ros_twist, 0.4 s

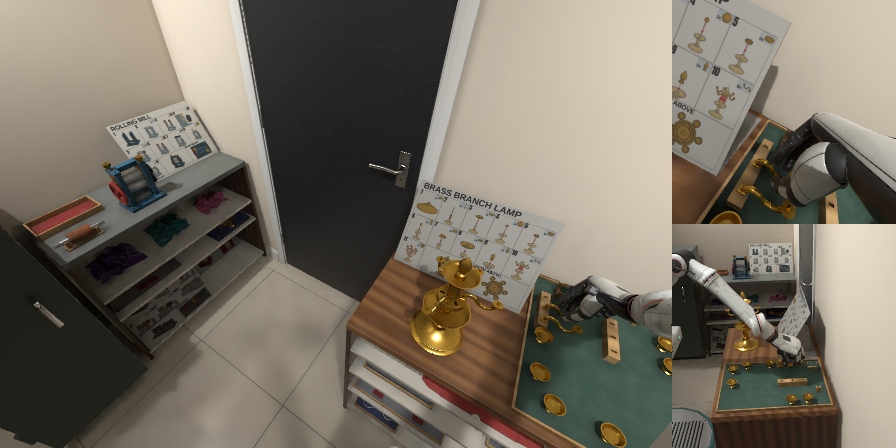R 764 -124 838, 3 20 -98, 100 -1 3, 17, tips 21 47 177, 33 86 178, 9 86 178, -14 57 94, -31 55 85. Base. Camera 13 200 1591, 63 40 -67, 53 -85 0

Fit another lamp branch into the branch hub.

twist: {linear: {x: 0.001, y: 0.000, z: -0.039}, angular: {x: 0.00, y: 0.00, z: 0.00}}
gripper: {position: 0.017}
thumb: {thumb_x: 0.000, thumb_y: 0.000, thumb_z: 0.000}
index: {index_x: 0.000, index_y: 0.000, index_z: 0.000}
middle: {middle_x: 0.000, middle_y: 0.000, middle_z: 0.000}
ring: {ring_x: 0.000, ring_y: 0.000, ring_z: 0.000}
little: {little_x: 0.000, little_y: 0.000, little_z: 0.000}
cmd_vel: {linear: {x: 0.000, y: 0.000}, angular: {z: 0.000}}
